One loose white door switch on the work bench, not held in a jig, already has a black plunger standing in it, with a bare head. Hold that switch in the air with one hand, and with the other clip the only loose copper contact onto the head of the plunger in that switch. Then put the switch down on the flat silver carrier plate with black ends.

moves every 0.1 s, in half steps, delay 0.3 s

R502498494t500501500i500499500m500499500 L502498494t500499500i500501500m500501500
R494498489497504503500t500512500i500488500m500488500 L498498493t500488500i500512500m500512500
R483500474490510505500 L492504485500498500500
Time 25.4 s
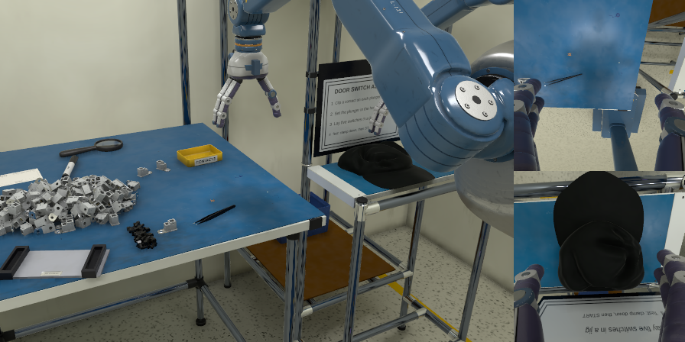C524 R598615582500600500411500454126t500425646i512574647m488574647e633516515 L498593530500600500589500546126t500575645i512426647m488426647e536507457

R466500454482520508500t500511499i500489499m500489499 L481508476502494501500t500489500i500511500m500511500
R450502433475528513500t500507499i500490499m500490499 L472514465502492501500t500492499i500511499m500511499
R442500423470532516500t500506500i500489500m500489500 L468516461500490500500t500494500i500511500m500511500
R438496422466534515500t500506500i500488500m500488500 L466516460500490500500t500494500i500511500m500511500
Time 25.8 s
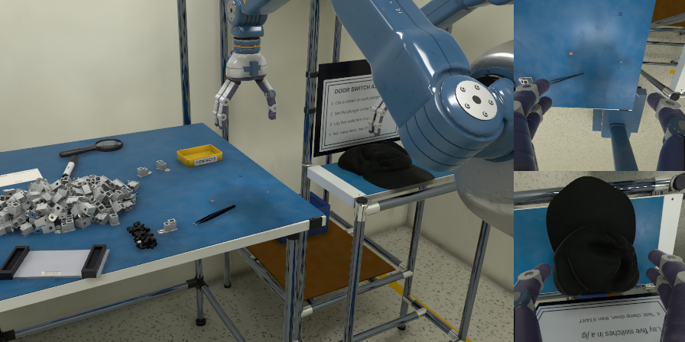C524 R593615577496600493408494461108t500437646i512562647m488562647e631516515 L496594528500600500588500548109t500563646i512438647m488438647e534506456

R438494425464534514500t500506500i500488500m500488500 L468516461500490500500t500494500i500512500m500512500
R437492426464534514500t500507500i500488500m500488500 L468516461500490500500t500493500i500512500m500512500
R435490428464532514500t500508500i500488500m500488500 L468516461499492502500t500492500i500512500m500512500
R435490428463532513500t500509500i500488500m500488500 L466516460500490503500t500492500i500512500m500512500
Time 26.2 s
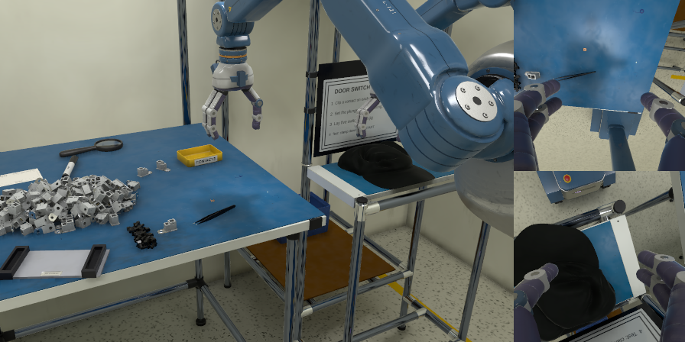C524 R578615560480593470403477493085t500445646i512547647m488547647e627517513 L487599520501600500583499555086t500555646i512452647m488452647e528506452

R437490429463532513500t500509500i500488500m500488500 L467516458500490503500t500491500i500512500m500512500
R439488433463532513500t500509500i500488500m500488500 L466516460499490502500t500491500i500512500m500512500
R438488438461532511500t500509500i500488500m500488500 L466516460500490500500t500491500i500510500m500510500
R436488439458532511500t500511500i500495500m500495500 L466518460500490500500t500489500i500505500m500505500
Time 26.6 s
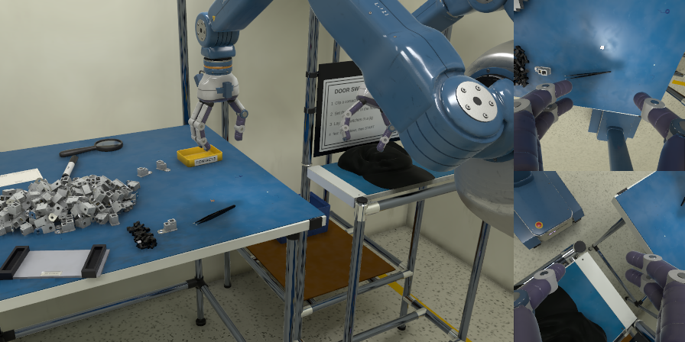C524 R563613545464581453407472523061t500455646i512533647m488533647e623519511 L480603512500600500579500561062t500545646i512466647m488466647e522506447

R438492443458530511500t500512500i500495500m500495500 L466518460499490502500t500488500i500504500m500504500
R440492447458530511500t500512500i500497500m500497500 L467518458499490502500t500488500
R444494451458528509500t500502500i500499500m500499500 L469520460499490502500t500497499i500505499m500505499
R446496456458528509500t500506498i500493498m500493498 L469524460499490502500t500491497i500509498m500509498
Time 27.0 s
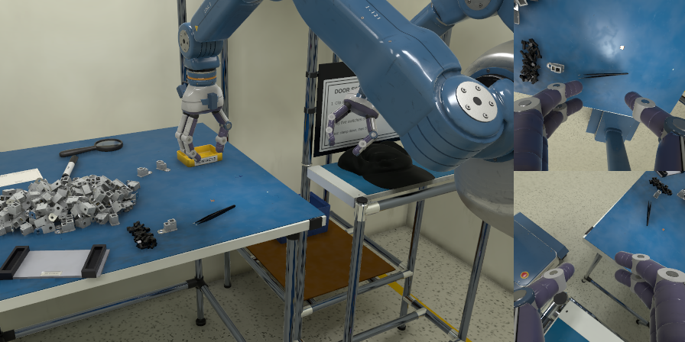C524 R549611533447562443417477551040t500467646i512525647m488525647e618523509 L472607504500600500575499566042t500533646i512474647m488474647e515508442

R446498461460528510500t500505500i500499500m500499500 L472528462499490502500t500496499i500502499m500502499
R448498465457526510500t500509498i500495499m500495499 L472530465499490502500t500490498i500504499m500504499
R451502468457526510500t500514496i500491497m500491497 L475534468499490502500t500501501i500495501m500495501
R456504472457526510500t500502500i500499500m500499500 L477538469499490502500
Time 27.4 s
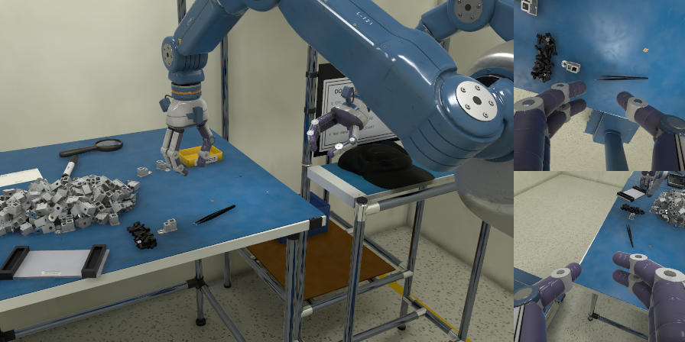C524 R538610526434544439429490570030t500473645i512521646m488521646e614529508 L466612498500600500571500571029t500526644i512480645m488480645e510511437

R459506477457524510500t500497502i500504501m500504501 L480538472499490502500
R459508480457524510500 L482542471500490500500t500502501
R466508487464522508500 L486538477502492501500
R475506489469518508500 L490530481500492503500
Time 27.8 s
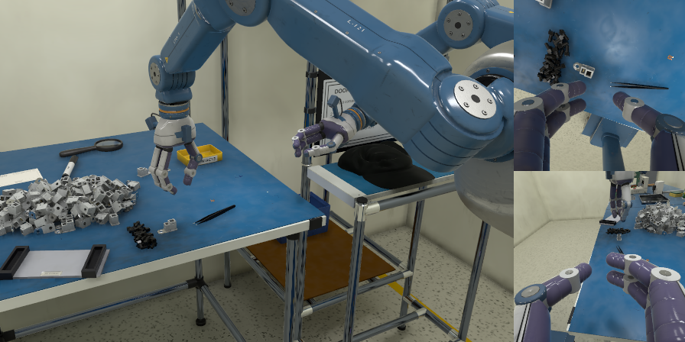C524 R527611521420520443444511582021t500480644i512518645m488518645e609538508 L461621493500600500565500576033t500526645i512476646m488476646e505516436

R485504490478512507500 L493520483499494502500
R492500493486508504500 L496512486499496502500
R497498495492504503500 L499506489
R501498493496502502500
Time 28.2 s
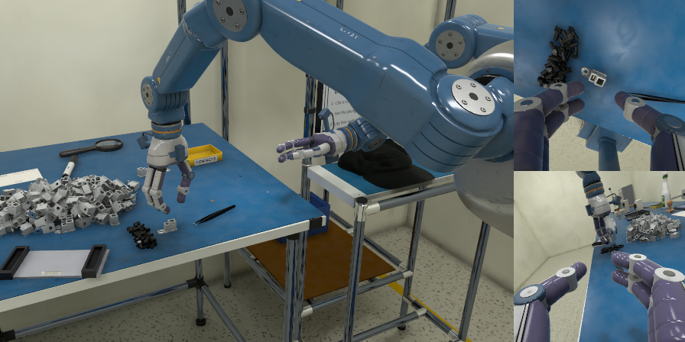C524 R520613520413503451454528584029t500476646i512522646m488522646e607547507 L458628490500600500561500579034t500526645i512475646m488475646e502521436

hold
hold
hold
hold
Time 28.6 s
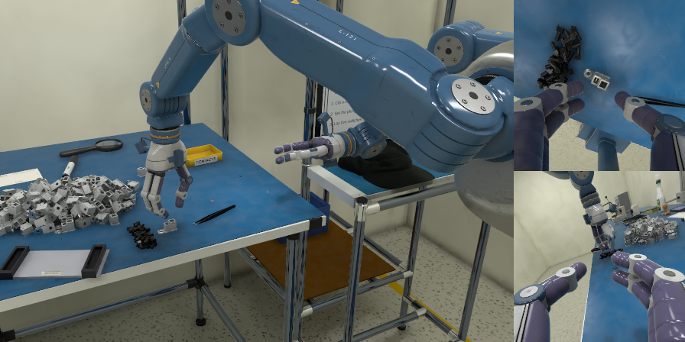C524 R519613520412500453456531584029t500476646i512522646m488522646e607548507 L457630490500600500561500579034t500526645i512475646m488475646e502521436

R501494493 L502496491
R502494491 L504494490
hold
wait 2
L501502493
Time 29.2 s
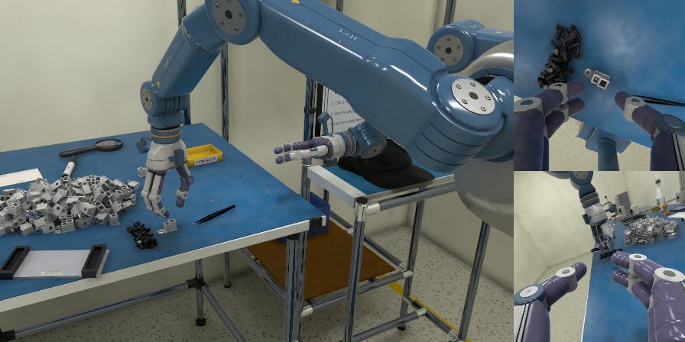C524 R520613520412500453456531584029t500476646i512522646m488522646e607547507 L458629489500600500561500579034t500526645i512475646m488475646e502521436

L501510493500500500500
L502518491
L502522491500502500500
L501524493
L501524493
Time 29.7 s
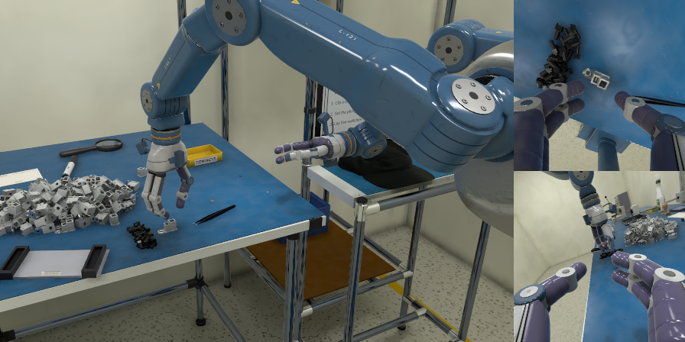C524 R519613520412500453456531584029t500476646i512522646m488522646e607547507 L458632489500600500561500579034t500526645i512475646m488475646e502522436

L502522491499500502500
L502516491
L501508493
L501504493
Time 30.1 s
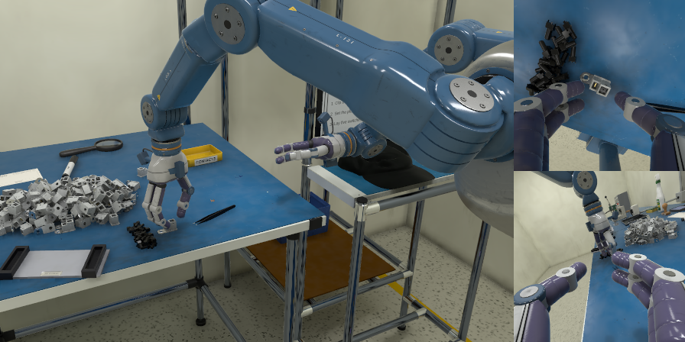C524 R519613520412500453456531584029t500476646i512522646m488522646e607547507 L458638489500600500562500578034t500526645i512475646m488475646e501526439

hold
L502498491
hold
hold
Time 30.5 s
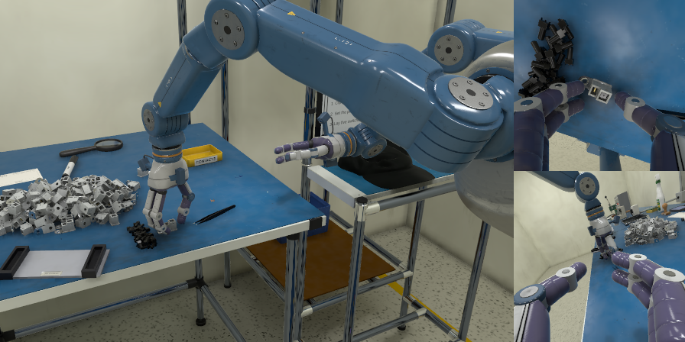C524 R519613520412500453456531584029t500476646i512522646m488522646e607547507 L458640489500600500562500578034t500526645i512475646m488475646e501527440

Lt500492500i500509500
Lt500491500
hold
hold
Lt500497500i500503500
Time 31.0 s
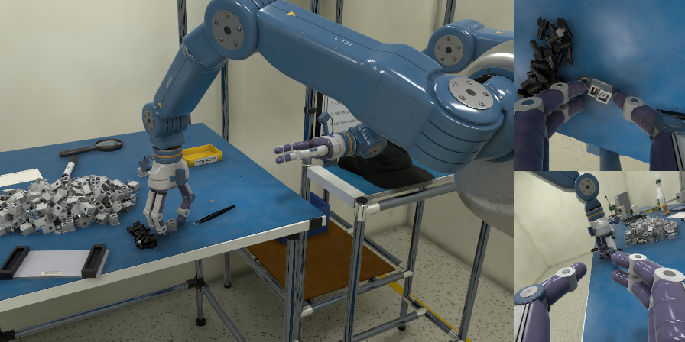C524 R519613520412500453456531584029t500476646i512522646m488522646e607547507 L458640489500600500562500578026t500521646i512480647m488475646e501527440

Lt500496500i500504500
Lt500495499i500505499
Lt500494498i500507499
Lt500494497i500508498
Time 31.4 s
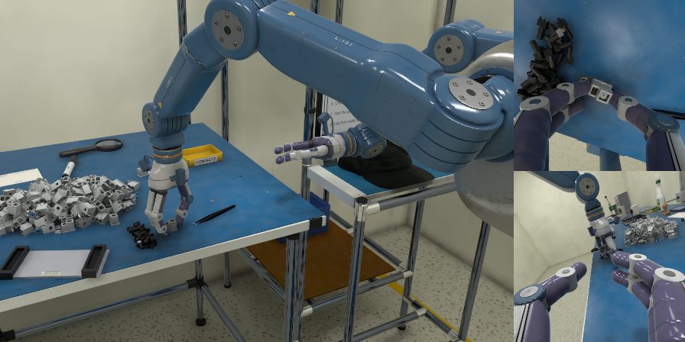C524 R519613520412500453456531584029t500476646i512522646m488522646e607547507 L458640489500600500562500578023t500518646i512482647m488475646e501527440

Lt500494497i500509497
hold
hold
L501480493
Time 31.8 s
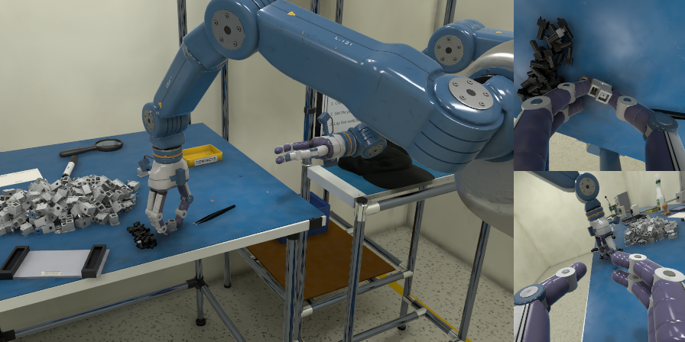C524 R519613520412500453456531584029t500476646i512522646m488522646e607547507 L458640489500600500562500578021t500517645i512483647m488475646e501527440

L502458494
L510432495
R504494493 L520414501
L539416510497502500500
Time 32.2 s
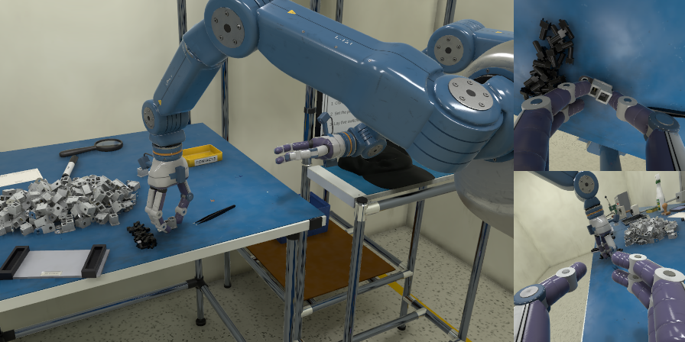C524 R519613520412500453456531584029t500476646i512522646m488522646e606547507 L458636490500600500562500578021t500517645i512483647m488475646e502525438

L555426519496502499500
L569440528497500497500
L574452530497500497500
L577454533497502497500
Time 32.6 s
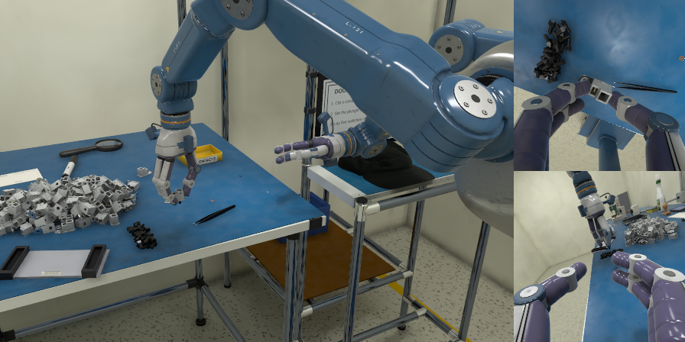C524 R520613520412500453456531584029t500476646i512522646m488522646e607547507 L468617494500600499563501577021t500517645i512483647m488475646e507513436

L579454534
L582456534498502499500
L582456534497502497500
L580458536
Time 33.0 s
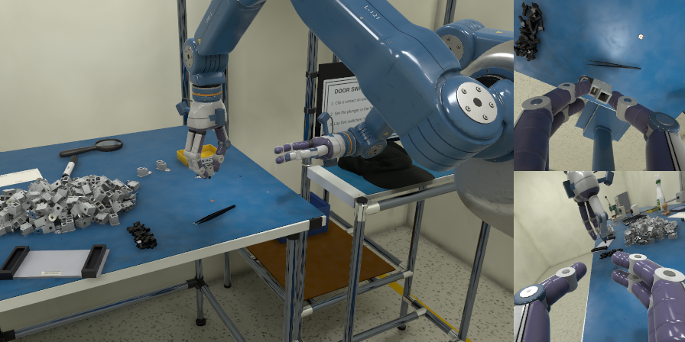C524 R519613520412500453456531584029t500476646i512522646m488522646e607547507 L484608502501600497564502576021t500517645i512483647m488475646e519504441

L580464536498500496500
L585474537
L586484538500502497500
L575498533500502497500
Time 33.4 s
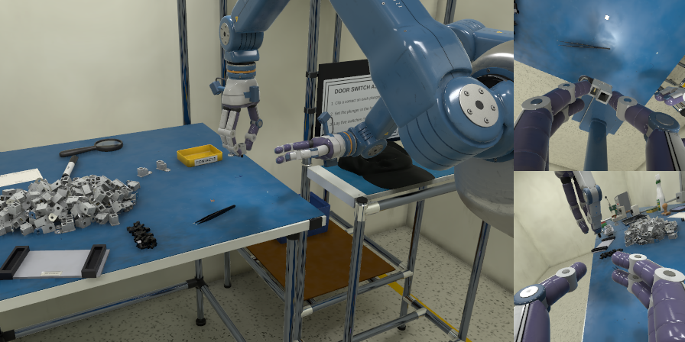C524 R519613520412500453456531584029t500476646i512522646m488522646e607547507 L501600511502600494565503576021t500517645i512483647m488475646e534498448

L560510526500502497500
L541512517
L526510510
L514504502
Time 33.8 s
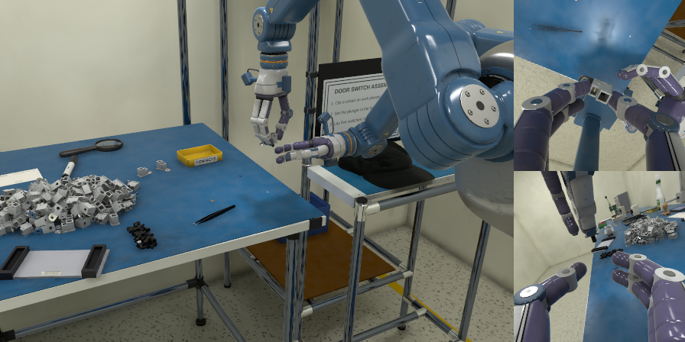C524 R520613520412500453456531584029t500476646i512522646m488522646e607547507 L516600518502600493566504575021t500517645i512483647m488475646e547498454

hold
L503498497501500498500
hold
Ri500499501m500491501
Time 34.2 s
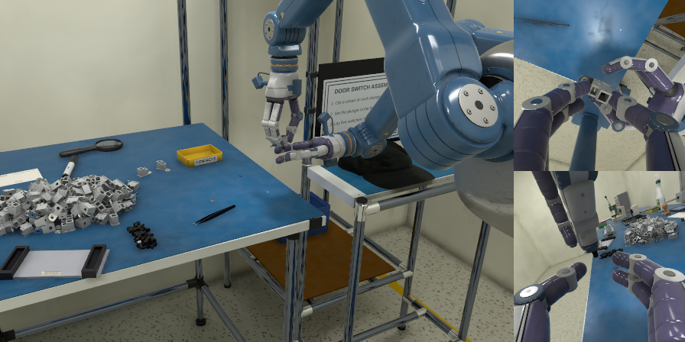C524 R520613520412500453456531584029t500476646i512522646m488522646e607547507 L518601519503600494566503575021t500517645i512483647m488475646e549499456

Ri500499500m500490500
Ri500499500m500489499
Rm500488497
Rm500490498
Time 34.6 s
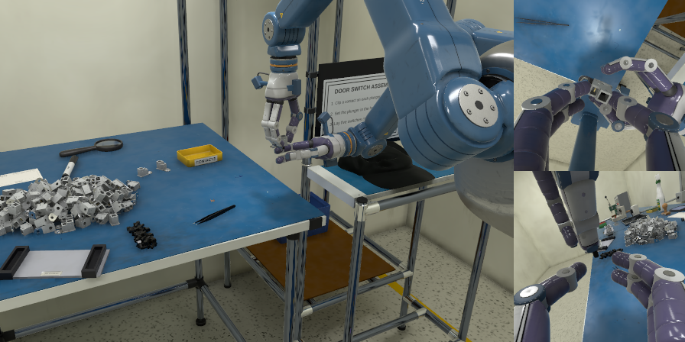C524 R519613520412500453456531584025t500476646i512522647m488515647e607547507 L518602519503600494566503575021t500517645i512483647m488475646e549499456

hold
Rm500497499
hold
hold
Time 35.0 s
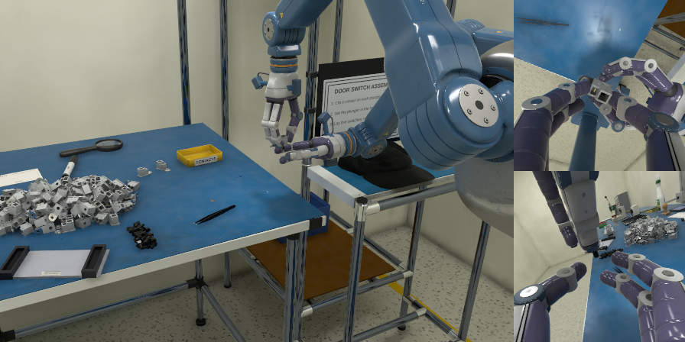C524 R520613520412500453456531584020t500476646i512521647m488505645e607547507 L518602519503600494566503575021t500517645i512483647m488475646e549499456

hold
L503502497499500502500
L503506497
L505512497496498502500
L505518497496498502500
L503520497497498503500
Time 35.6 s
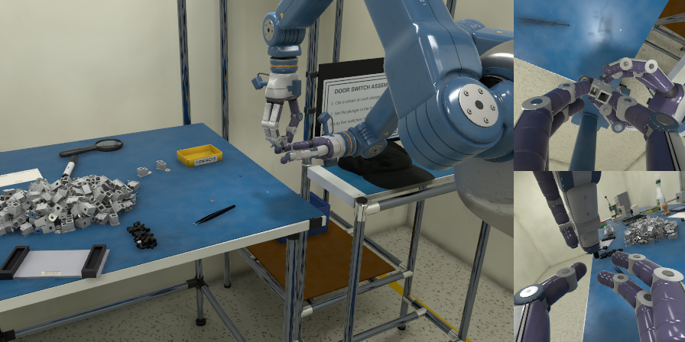C524 R520613520412500453456531584019t500476646i512521647m488504644e607547507 L518603519502600493565504575021t500517645i512483647m488475646e549500457

L504518495
L504516495
L504512495
L504508495
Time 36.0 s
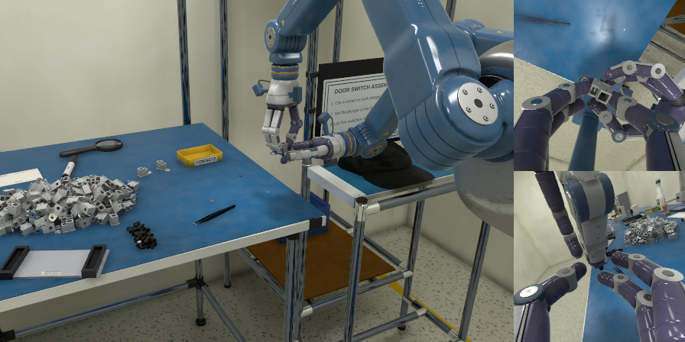C524 R520613520412500453456531584019t500476646i512521647m488504644e607547507 L518607519501600491564507576021t500517645i512483647m488475646e549502459

L504504495
hold
hold
L503498497
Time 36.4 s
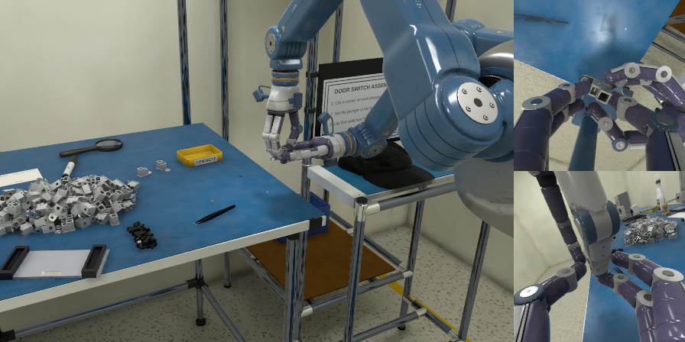C524 R520613520412500453456531584019t500476646i512521647m488505644e607547507 L518609519501600491564507576021t500517645i512483647m488475646e549503460

Rm500499501
Rt500510500i500492500
Rt500511500i500491501
Ri500491501m500498500
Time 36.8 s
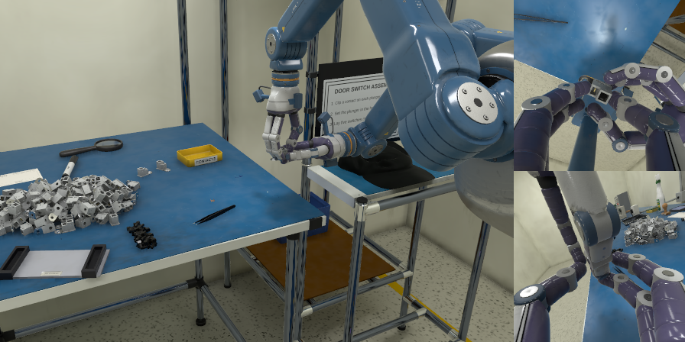C524 R520613520412500453456531584020t500476646i512521647m488505644e607547507 L518609519501600491564507576021t500517645i512483647m488475646e549503460

Ri500493500m500499499
Ri500494499m500499498
Rt500502499i500491497m500500497
Rt500503499i500488496
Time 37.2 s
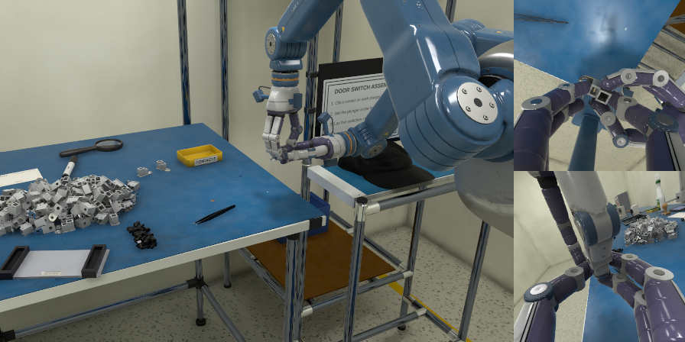C524 R520613520412500453456531584005t500486646i512513648m488504645e607547507 L518609518501600491564507576021t500517645i512483647m488475646e549503460

Rt500504498i500486494m500501498
Rt500505498i500485493m500501500
Ri500484493m500501502
Rt500506498i500484493m500499503
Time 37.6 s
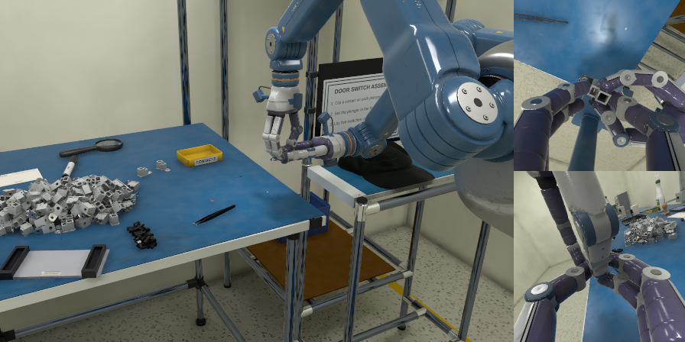C524 R519613520412500453456531584004t500487646i512511647m488504642e607547507 L518609518501600491564507576021t500517645i512483647m488475646e549503460

hold
hold
hold
Lt500500501i500501499
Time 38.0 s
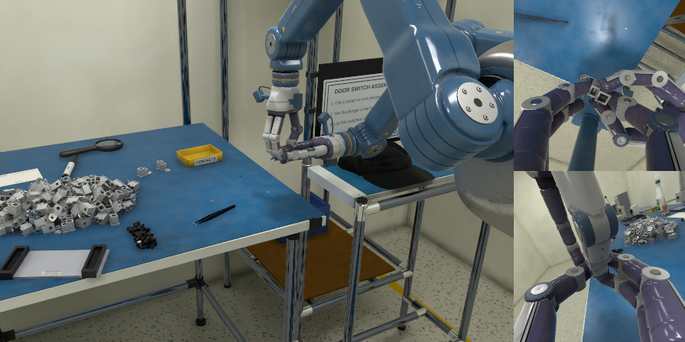C524 R519613520412500453456531584004t500487646i512511647m488505645e607547507 L518609518501600491564507576021t500517645i512483647m488475646e549503460

Lt500500501i500501500
Lt500502500i500498500m500498500
Lt500503499i500497500m500496500
Rt500502500i500500499m500500499 Lt500510499i500489499m500492500
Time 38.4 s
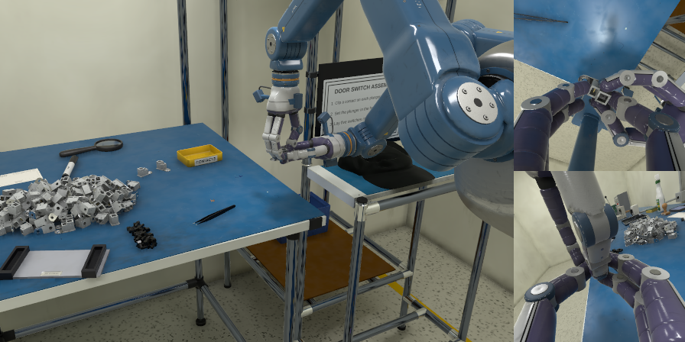C524 R519613520412500453456531584004t500486646i512510647m488504645e607547507 L518609518501600491564507576023t500518646i512481647m488475646e549503460

Rt500503499 Lt500511499m500495500
Rt500505498 Lt500508500i500493499m500499500
Rt500507497i500497499 Lm500503500
Rt500507497i500494499m500500499 L503496497
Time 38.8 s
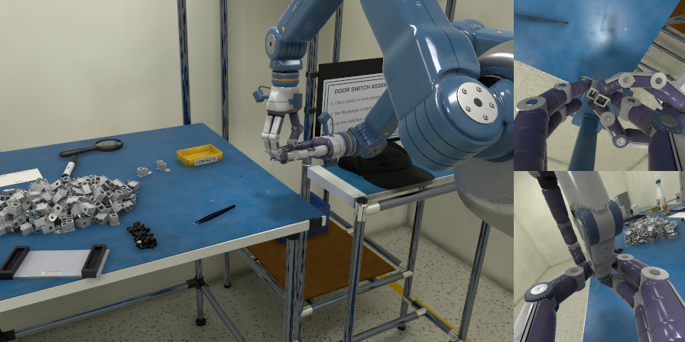C524 R520613520412500453456531584005t500486646i512512647m488504645e606547507 L518609519501600491564507576040t500527645i512473647m488469646e549503460

Rt500507497i500491498 L503490497
L503480497
L500470497
L498466496
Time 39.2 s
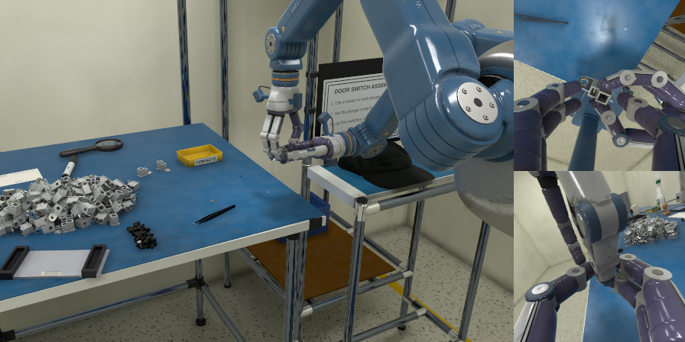C524 R520613520412500453456531584004t500488645i512513648m488505644e607547507 L518609519501600491564507576040t500529645i512472646m488472646e549503459

Rt500499501i500495498m500498500 L498470496
Rt500498501i500493496m500497500 L498476496
Rt500498501i500491495 L498484496
Ri500490495 L498490496
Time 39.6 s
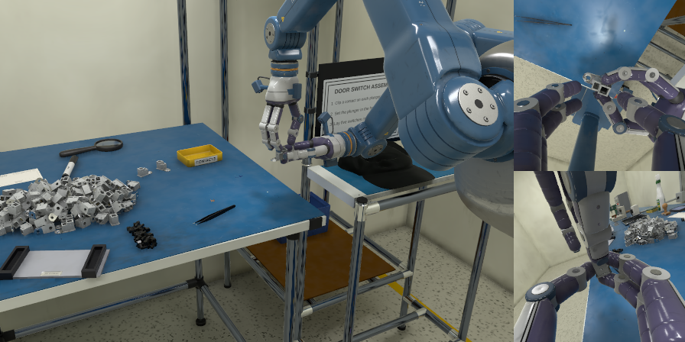C524 R520613520412500453456531584004t500487646i512512648m488505644e607547507 L517602519501600491564506576040t500529645i512472646m488472646e549500457

Rt500503499i500491496m500501500
Rt500507497i500492497
hold
hold
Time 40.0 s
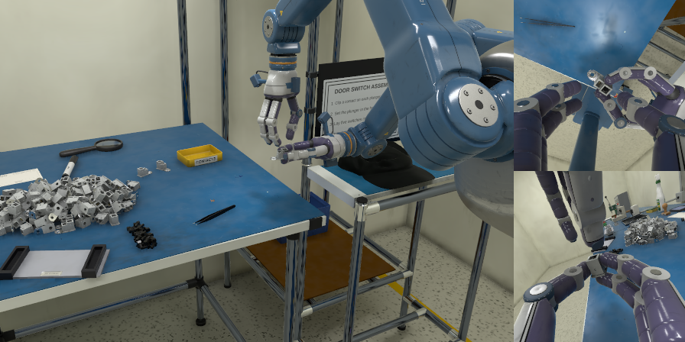C524 R520613520412500453456531584005t500484647i512508645m488503644e607547507 L516600518501600491564506576040t500529645i512472646m488472646e549500456

Rt500504499i500501501
Rt500506498i500502502
Rt500508498
Rt500509497i500498501
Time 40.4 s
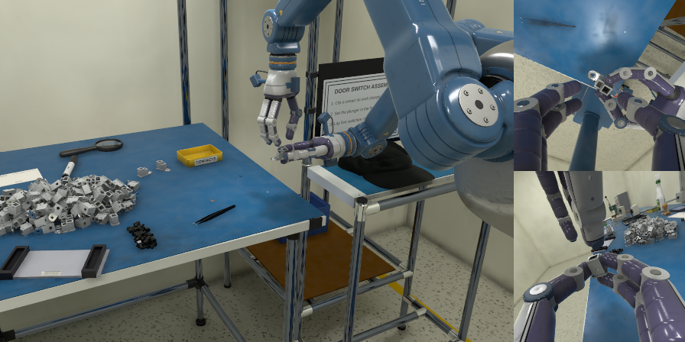C524 R520613520412500453456531584005t500485646i512510646m488504644e607547507 L516601518501600491564506576040t500529645i512472646m488472646e549500456

Rt500508498i500494499
Ri500490496m500499499
hold
hold
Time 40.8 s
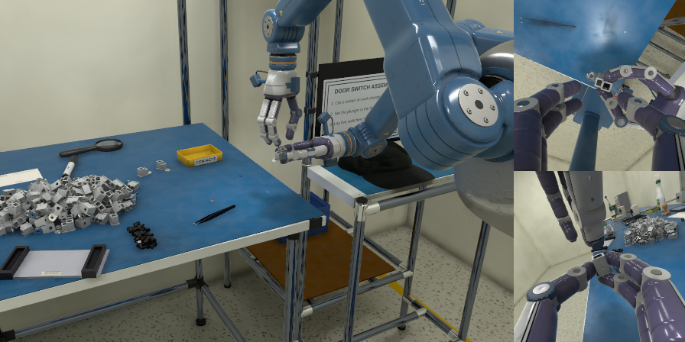C524 R520613520412500453456531584003t500490645i512514649m488505645e607547507 L516601518501600491564507576040t500529645i512472646m488472646e549500457

Rt500497500
Rt500496499m500498500
Rt500495499m500497500
Rt500499498m500498500
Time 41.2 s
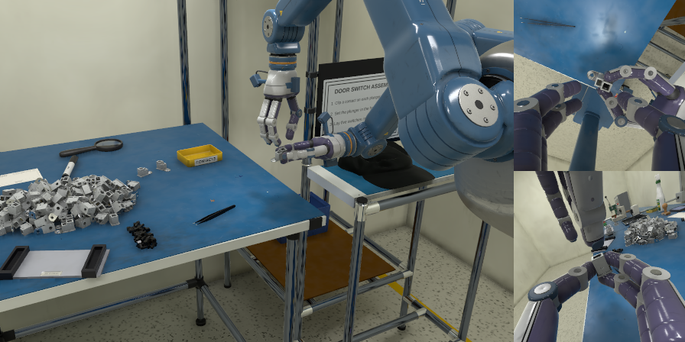C524 R520613520412500453456531584003t500489646i512513648m488505644e607547507 L516601518501600491564507576040t500529645i512472646m488472646e549500457

Rt500503498m500500501
Rt500508498m500501500
hold
hold
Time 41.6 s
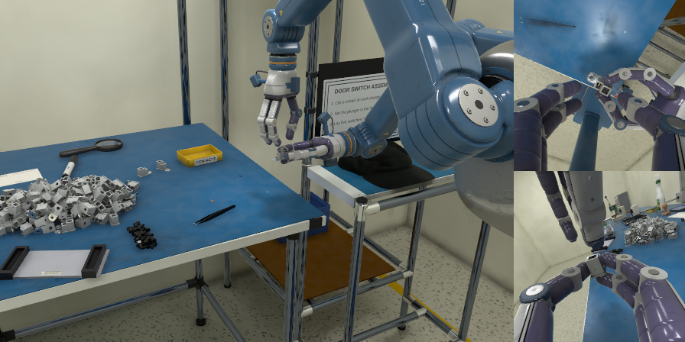C524 R520613520412500453456531584006t500483645i512508646m488503645e607547507 L516601518501600491564507576040t500529645i512472646m488472646e549500457

Rt500503501
Rt500505501
Rt500507501
Rt500509499
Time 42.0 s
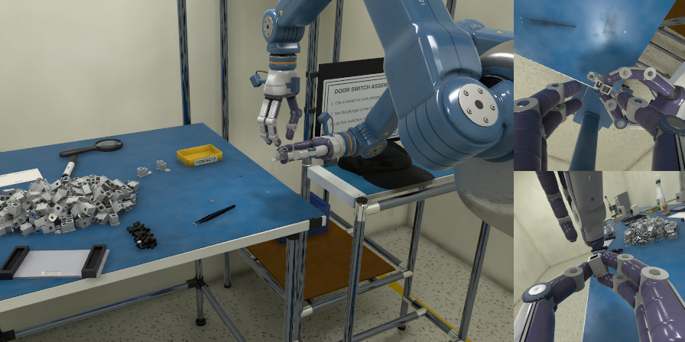C524 R520613520412500453456531584005t500485646i512510647m488504644e607547507 L516601518501600491564507576040t500529645i512472646m488472646e549500456

Rt500510497
Rt500510494
hold
hold
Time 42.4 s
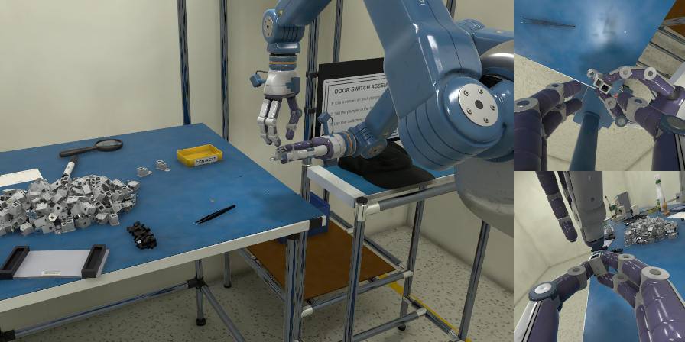C524 R520613520412500453456531584003t500488648i512512648m488504644e607547507 L516601518501600491564507576040t500529645i512472646m488472646e549500456

hold
hold
hold
hold
